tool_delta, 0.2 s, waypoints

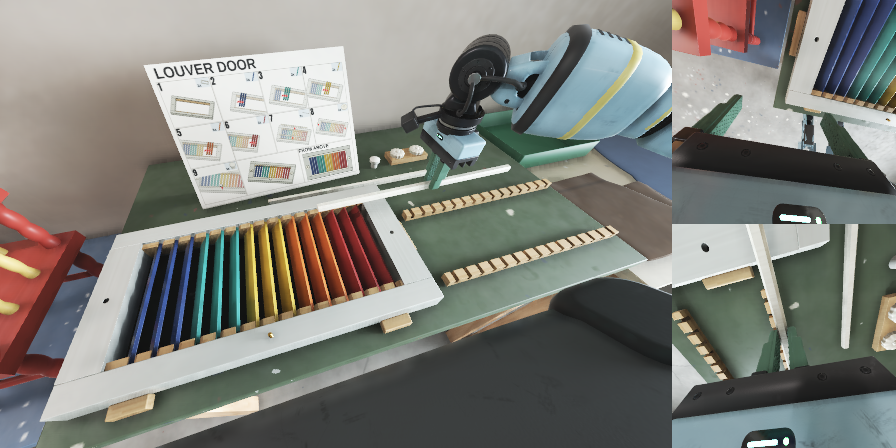R 210 317 383, 1 100 1, -28 -1 96, 12. L -396 229 29, 0 100 0, 96 0 28, 110. Base. Camera 1258, 0 77 63, 100 0 0

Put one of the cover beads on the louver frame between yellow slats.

R559473500501501500488 L500500500 B500500500
